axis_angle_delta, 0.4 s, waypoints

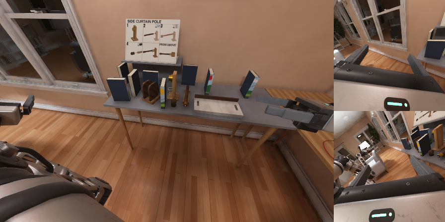R 459 -106 1154, 4 100 -7, 94 -6 -32, 110. L 170 623 1144, 55 83 -7, 74 -52 -43, 110. Base. Head 25 42. Camera 114 35 1353, 68 31 -66, 42 -91 0

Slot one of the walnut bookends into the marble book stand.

right position: 0.1 -0.2 -0.1; rotation: -0.15 0.90 -0.41 0.1
left position: 0.4 -0.1 0.0; rotation: -0.08 0.57 0.82 0.2
base: -1.6 -0.1 2.6
